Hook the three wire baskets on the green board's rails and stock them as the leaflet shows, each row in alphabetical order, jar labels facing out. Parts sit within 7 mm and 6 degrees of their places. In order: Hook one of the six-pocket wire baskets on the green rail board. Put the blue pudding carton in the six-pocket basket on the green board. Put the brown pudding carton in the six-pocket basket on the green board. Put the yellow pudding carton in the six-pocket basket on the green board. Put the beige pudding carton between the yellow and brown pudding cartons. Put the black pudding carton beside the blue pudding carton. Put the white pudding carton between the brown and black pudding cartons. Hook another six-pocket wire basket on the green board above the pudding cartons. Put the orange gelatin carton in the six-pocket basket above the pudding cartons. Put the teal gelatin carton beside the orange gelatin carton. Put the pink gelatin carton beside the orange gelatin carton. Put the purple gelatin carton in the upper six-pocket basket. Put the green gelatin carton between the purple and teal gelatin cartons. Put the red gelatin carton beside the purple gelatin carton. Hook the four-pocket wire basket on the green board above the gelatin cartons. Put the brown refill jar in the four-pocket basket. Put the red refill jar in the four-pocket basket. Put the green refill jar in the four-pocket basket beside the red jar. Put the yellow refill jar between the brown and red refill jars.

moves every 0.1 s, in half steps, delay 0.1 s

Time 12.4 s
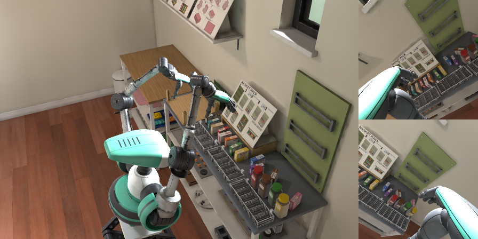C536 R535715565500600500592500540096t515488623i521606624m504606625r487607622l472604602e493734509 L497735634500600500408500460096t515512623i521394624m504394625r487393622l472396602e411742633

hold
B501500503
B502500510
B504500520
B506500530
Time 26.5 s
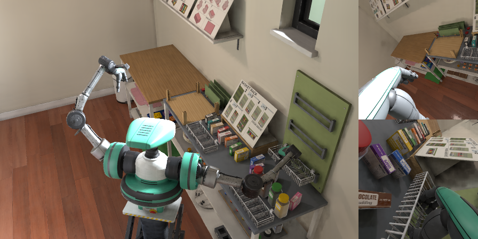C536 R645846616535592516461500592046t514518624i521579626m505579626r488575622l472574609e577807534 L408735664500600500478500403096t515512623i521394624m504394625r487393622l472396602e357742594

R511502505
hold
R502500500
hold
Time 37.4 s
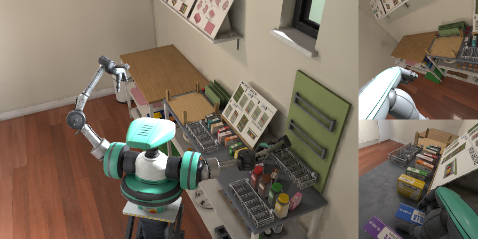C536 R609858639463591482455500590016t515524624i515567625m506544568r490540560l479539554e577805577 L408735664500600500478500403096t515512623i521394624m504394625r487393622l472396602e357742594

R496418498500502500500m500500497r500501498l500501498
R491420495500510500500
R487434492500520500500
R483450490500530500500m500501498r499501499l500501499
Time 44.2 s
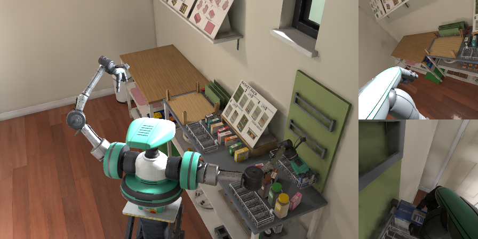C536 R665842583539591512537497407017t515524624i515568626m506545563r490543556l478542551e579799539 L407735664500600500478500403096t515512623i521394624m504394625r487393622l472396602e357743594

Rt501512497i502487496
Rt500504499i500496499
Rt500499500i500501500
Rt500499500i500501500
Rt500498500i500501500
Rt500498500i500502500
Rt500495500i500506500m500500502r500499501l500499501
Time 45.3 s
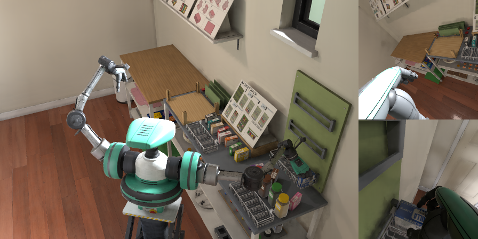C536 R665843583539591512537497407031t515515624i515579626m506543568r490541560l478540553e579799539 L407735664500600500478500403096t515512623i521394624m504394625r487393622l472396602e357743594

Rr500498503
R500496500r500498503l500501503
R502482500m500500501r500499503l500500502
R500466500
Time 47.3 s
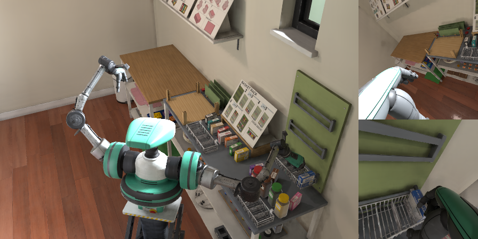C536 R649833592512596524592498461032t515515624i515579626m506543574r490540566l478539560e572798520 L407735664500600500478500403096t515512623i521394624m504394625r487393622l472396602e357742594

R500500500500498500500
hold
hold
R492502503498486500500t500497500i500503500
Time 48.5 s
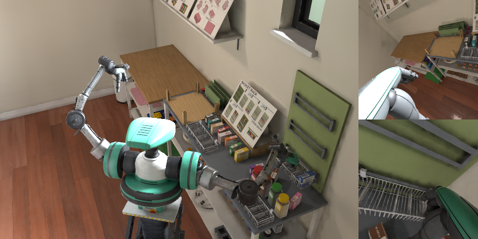C536 R641836596499598517599499510067t515490624i515600625m506543574r490540566l478539560e569797515 L407735664500600500478500403096t515512623i521394624m504394625r487393622l472396602e357742594

R478508514494462499500
R478510514494462499500
R480508514494464497500
R481510512494464497500
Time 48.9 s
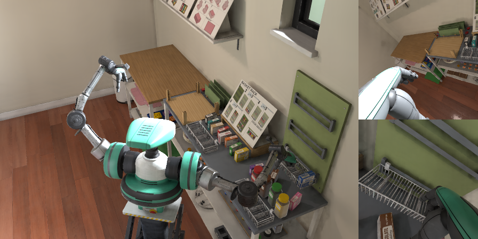C536 R636838599496599512593499537067t515490623i515600625m506543574r490540566l478539560e568798513 L408735664500600500478500403096t515512623i521394624m504394625r487393622l472396602e357743594

R481510512494464497500
R481512512494464497500
R481512512494464497500
R481514512494462497500
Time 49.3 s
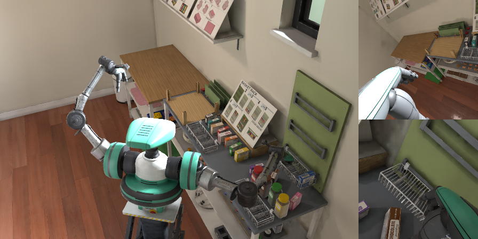C536 R632841601496600506579499561067t515490623i515600625m506543574r490540566l478539560e567798513 L407735664500600500478500403096t515512623i521394624m504394625r487393622l472396602e357743594

R483516512494462495500
R483518510494464495500e504512504
R485520508496466496500
R487528507498474498500
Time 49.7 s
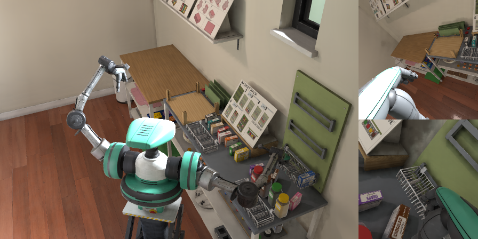C536 R628844604498600501560500580067t515490623i515600625m506543574r490540566l478539560e568800513 L407735664500600500478500403096t515512623i521394624m504394625r487393622l472396602e357743594

R492532503498482498500
R496522502
hold
R498500500
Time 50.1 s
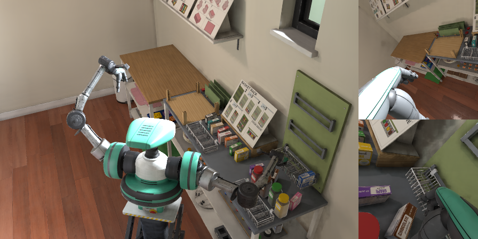C536 R627849604499600500551500586067t515490623i515600625m506543574r490540566l478539560e568801514 L408735664500600500478500403096t515512623i521394624m504394625r487393622l472396602e357743594

hold
R500502500
R500514500
R500528500
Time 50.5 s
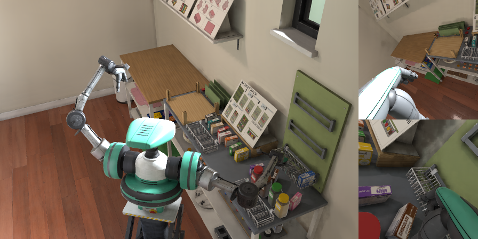C536 R627850604500600500551500586067t515490623i515600625m506543574r490540566l478539560e568801514 L407735664500600500478500403096t515512623i521394624m504394625r487393622l472396602e357743594

R500536500
R500538500
R498532500
R498524500
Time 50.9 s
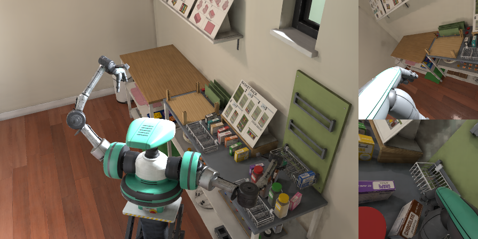C536 R626858604499600500551500586067t515490623i515600625m506543574r490540566l478539560e568801514 L408735664500600500478500403096t515512623i521394624m504394625r487393622l472396602e357743594

R500512500
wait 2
Rt500506501i500502499
Rt500508501
Rt500507501
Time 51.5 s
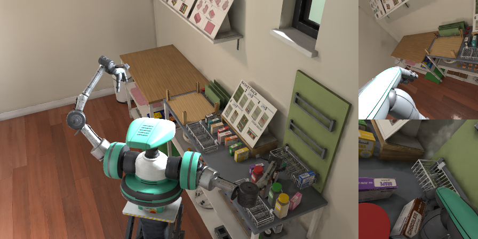C536 R626860605499600500551500586066t515491624i515600625m506543574r490540566l478539560e568801514 L407735664500600500478500403096t515512623i521394624m504394625r487393622l472396602e357743594

Rt500505500i500503499
Rt500505501i500496501
R500500500t500512502i500489503m500500497r500500497l501500498
Rt500517502i500483503
Rt500518501m500500497r500500497l501500497
R500498500m500500497r500500497
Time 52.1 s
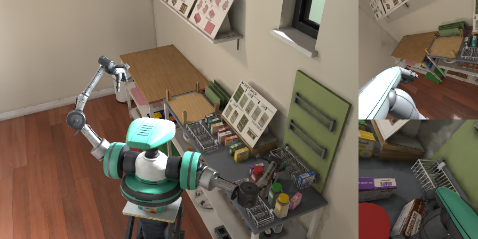C536 R626860604500600500551500586058t515498625i515597626m506544572r490540564l479539558e568801514 L407735664500600500478500403096t515512623i521394624m504394625r487393622l472396602e357743594

R500482500500502500500i501486502m500500497r500500497l500500498
R500460502500506500500m500500497r500500497l500500498
R500438504500518500500m500500497r500500497l500500498e500498500
R499422506500528500500e500496500
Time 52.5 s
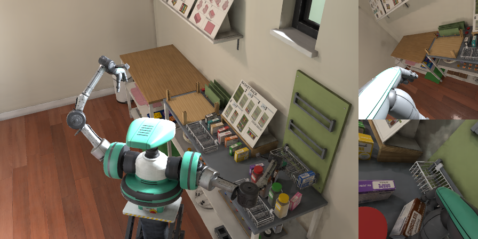C536 R627856605499600500553500585057t515499625i515597626m506544568r490540560l479540555e568800514 L408735664500600500478500403096t515512623i521394624m504394625r487393622l472396602e357743594

R501414508502536498500i500485502m500500497r500501498l500501498e502492502
R503412510502538498500e507490511
R507414511500538498500e514492522
R513418513500536498500t501516501m500501498r499501499l500501498
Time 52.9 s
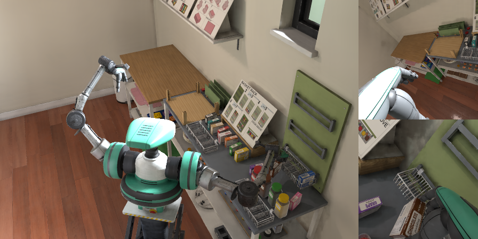C536 R627839606500600502572499570056t515499625i515597626m506544565r491541558l479540553e568799514 L407735664500600500478500403096t515512623i521394624m504394625r487393622l472396602e357742594

R528426519500536498500
R542442525500534500500
R557462531500530500500r500501499
R567482532500522498500
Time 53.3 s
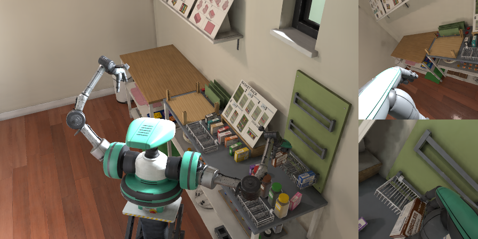C536 R633823610501600502588498548057t515499625i515597626m506545563r490542557l478541551e573797523 L407735664500600500478500403096t515512623i521394624m504394625r487393622l472396602e357742594

R561498527498512498500
R548502521
R525502511500500498500
R508500503
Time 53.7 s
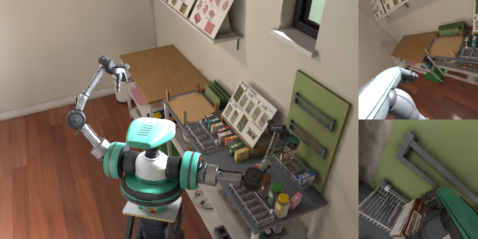C536 R645821616501600501592499538057t515499625i515597626m506545563r490542556l478541551e578797536 L408735664500600500478500403096t515512623i521394624m504394625r487393622l472396602e357742594

hold
hold
R509508505
R519518510
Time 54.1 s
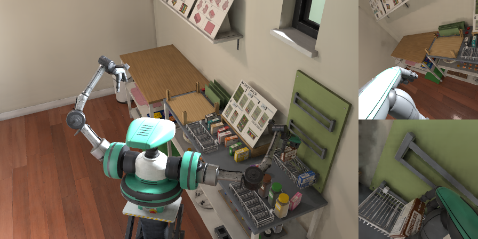C536 R646822616502600501592498539057t515499625i515597626m506545563r490542556l478541551e578798537 L407735664500600500478500403096t515512623i521394624m504394625r487393622l472396602e357742594

R521530508498500500500
R515542506
R508548503
R502550500
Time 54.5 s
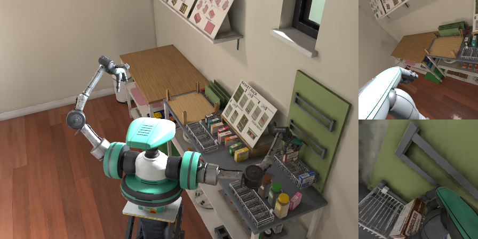C536 R650828618502600500592498539057t515499625i515597626m506545563r490542556l478541551e579798539 L408735664500600500478500403096t515512623i521394624m504394625r487393622l472396602e357742594

R500546500
R500538500
R500528500
R498522498
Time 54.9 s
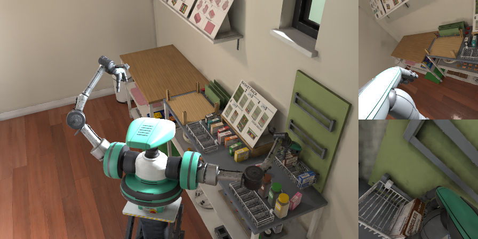C536 R650838618502600500592498539057t515499625i515597626m506545563r490542556l478541551e579798538 L408735664500600500478500403096t515512623i521394624m504394625r487393622l472396602e357742594

R498512498
hold
R500498500
hold
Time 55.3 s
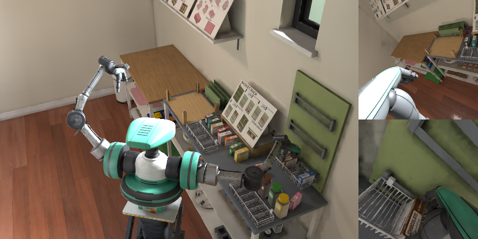C536 R650841618502600500592498539057t515499625i515597626m506545563r490542556l478541551e578798538 L408735664500600500478500403096t515512623i521394624m504394625r487393622l472396602e357742594

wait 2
Rt500508501i500493501
Rt499500500i500499500
Rt500499500i500501500
Rt500499500i500501500
Rt500498500i500501500
Rt500498500i500501499
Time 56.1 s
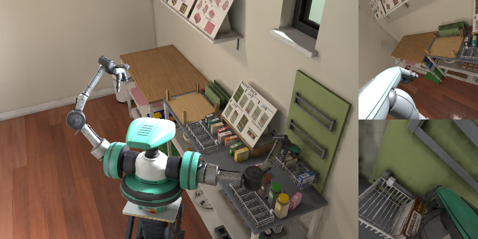C536 R650841618502600500592498539060t515497625i515599626m506545563r490542556l478541551e578798538 L408735664500600500478500403096t515512623i521394624m504394625r487393622l472396602e357742594

Rt500497500i500502499
Ri500503499
hold
Ri500505499
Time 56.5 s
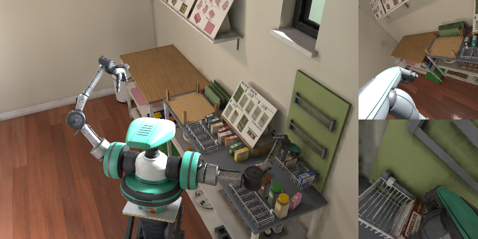C536 R650841618502600500592498539064t515493624i515598626m506545563r490542556l478541551e578798538 L408735664500600500478500403096t515512623i521394624m504394625r487393622l472396602e357742594

Rt500498499i500503499m500499503r500499502l500499501
Rm500499507r500499504l500499503
R500492500i500501500m500499508l501497504
R500476500t500498500m500500506r500499506l501499505
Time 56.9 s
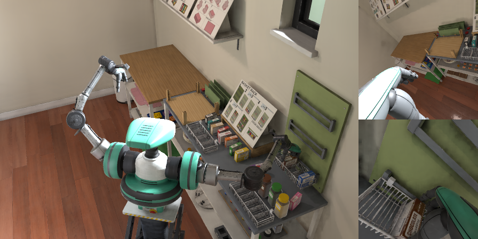C536 R650841618502600500592498539066t515492624i515602625m506544566r490541558l478541552e578798538 L407735664500600500478500403096t515512623i521394624m504394625r487393622l472396602e357742594

R500458502m500500504
R498444502m500500503r500499504l500500502
R489440507500494500500r500500502l500500502
R476448515498486500500r500500502
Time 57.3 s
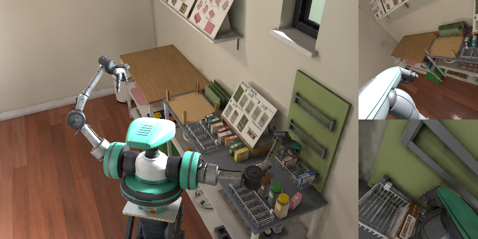C536 R650833618502600500592498539068t515490624i515602625m506543573r490540564l479539557e579798539 L408735664500600500478500403096t515512623i521394624m504394625r487393622l472396602e357742594

R463462522496478500500l500500502
R455476527496470500500
R463486522498474500500
R481496510
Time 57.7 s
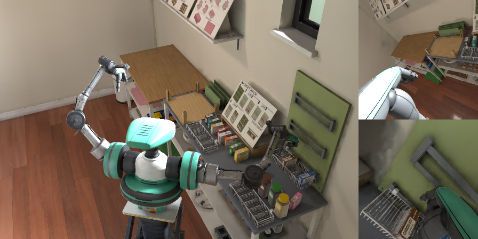C536 R643825622503600499585498552068t515490624i515602625m506543574r490540566l478539559e579798539 L407735664500600500478500403096t515512623i521394624m504394625r487393622l472396602e357742594

hold
R500500500500500500500
hold
R489500507498492500500t500508501i500495501
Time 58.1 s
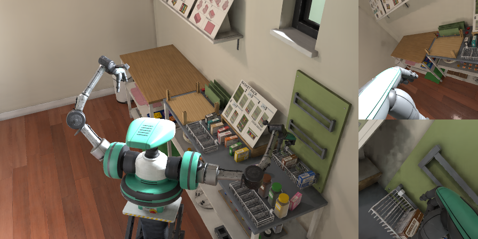C536 R641824624503600499582498557068t515490624i515602625m506543574r490540566l478539559e579797539 L408735664500600500478500403096t515512623i521394624m504394625r487393622l472396602e357742594

R468502519498478498500t500513501i500489501
R451504529496468498500t500513500i500490500
R444508530496464498500t500510500
R446512530496462498500t500510500i500494499
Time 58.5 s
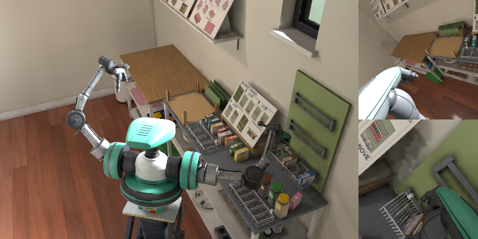C536 R633825628505600497571498570048t515504625i515590626m506543574r490540566l478539559e578797538 L407735664500600500478500403096t515512623i521394624m504394625r487393622l472396602e357742594

R446514530496464498500t500505500i500490500
R446514532498464498500t500504500i500490500
R446516532498464498500t500503500i500496500
R448518530498464498500i500498500
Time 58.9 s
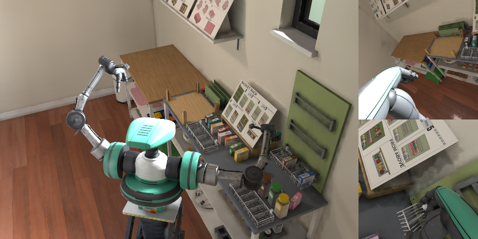C536 R622828635509600497549499587036t515511625i515580626m506543574r490540566l478539559e578797537 L408735664500600500478500403096t515512623i521394624m504394625r487393622l472396602e357742594

R448518530498464498500t500503500
R448518530498464496500t501500500i500497500
R448518530498464496500t501506499i501492499m500500499r500500499l501500499
R448518530498462496500t500501500i500498500m500500501r499500500l501500500
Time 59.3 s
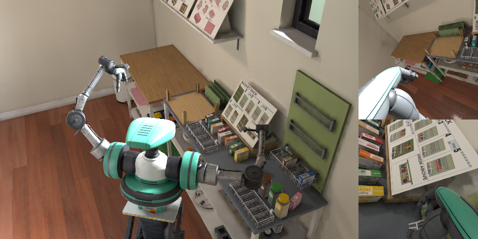C536 R611832641512599498524499597032t515513625i515578626m506543574r490540566l478539559e579798538 L408735664500600500478500403096t515512623i521394624m504394625r487393622l472396602e357742594

R448520530498462496500i500503500m500500501r500500501
R448520530500464496500r500500501
R448520530500464496500
R448522530500464496500
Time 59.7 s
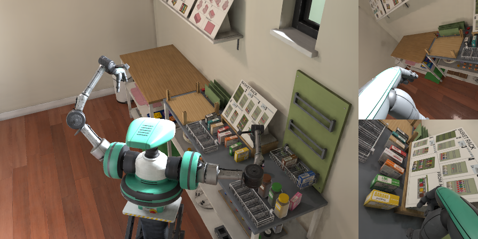C536 R600836648516599501497499600032t515514625i515579625m506543575r490540566l479539559e579798541 L408735664500600500478500403096t515512623i521394624m504394625r487393622l472396602e357742594

R451526529500464496500
R455532527500464496500
R457536523500464496500
R466540518500470498500
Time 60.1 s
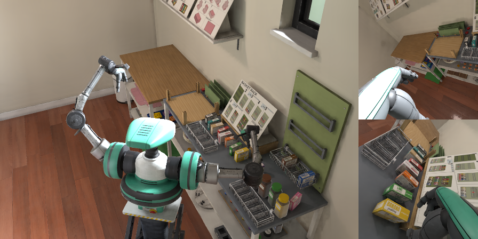C536 R590842654519598506470500595032t515514625i515579625m506543575r490540566l479539559e580800546 L407735664500600500478500403096t515512623i521394624m504394625r487393622l472396602e357742594

R479544512500482500500
R489534505502492500500
R496516502
hold
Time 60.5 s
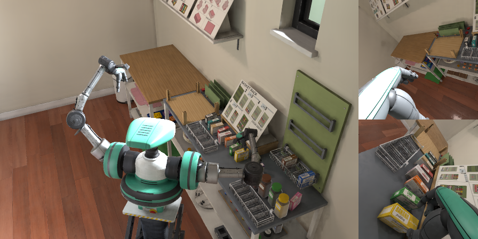C536 R586850657519598509459500591032t515514625i515579625m506543575r490540566l479539559e580801549 L408735664500600500478500403096t515512623i521394624m504394625r487393622l472396602e357742594

hold
hold
R502514498498498500500
R502530498
R500538498
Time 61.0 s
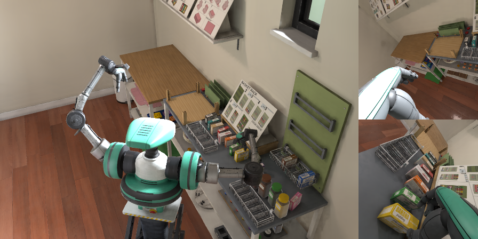C536 R586851657519598508458500591032t515514625i515579625m506543575r490540566l479539559e580802549 L407735664500600500478500403096t515512623i521394624m504394625r487393622l472396602e357742594

R500536498
R500530498
R500524500
R500512500
